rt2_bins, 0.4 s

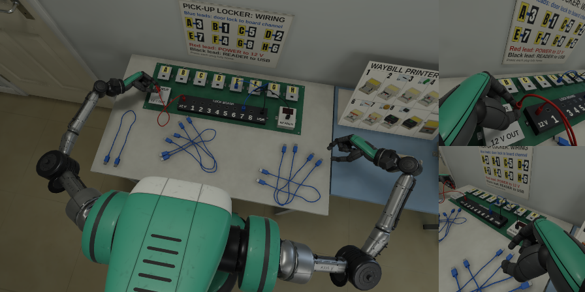R 420 -435 221, -19 60 -78, 93 35 4, 11, tips 15 28 124, 15 66 125, 7 43 74, -10 40 66, -21 40 59. L 622 280 114, -3 -79 -61, -99 10 -8, 0, tips 15 -37 124, 16 -58 127, 7 -45 63, -10 -43 56, -22 -42 51. Base. Camera 98 -89 1061, 31 6 -95, 17 -98 0

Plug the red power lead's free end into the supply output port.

0 128 128 128 128 128 128 224 128 128 128 128 128 128 128 128 128 128 128 128 128 128 128 133 137 102 128 129 130 255 128 128 128 128 128 128 128 128 128 128 128 128 128 128 128 128 128 128
